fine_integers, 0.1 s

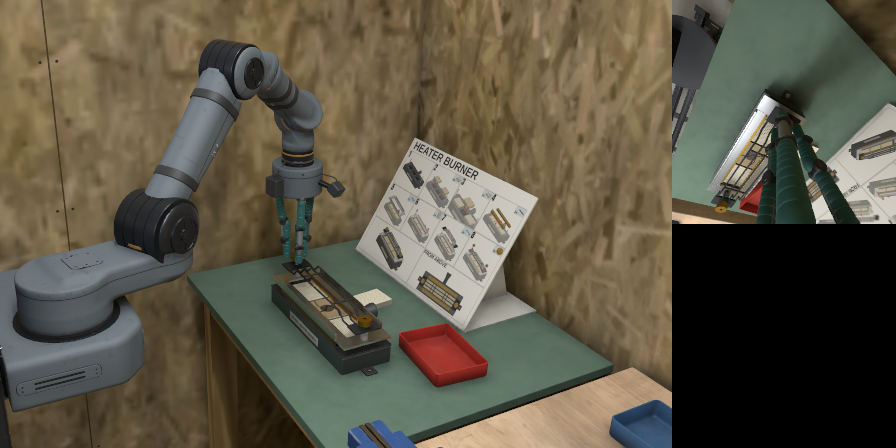R 560 229 110, 0 0 -100, 24 97 0, 24. Base. Camera -110 -1090 826, 46 79 -40, 87 -49 3
55995,22873,10970,3832,31173,5,2426,0,0,0

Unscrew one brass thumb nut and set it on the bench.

56186,22933,12570,4376,31101,5,1548,0,2,0
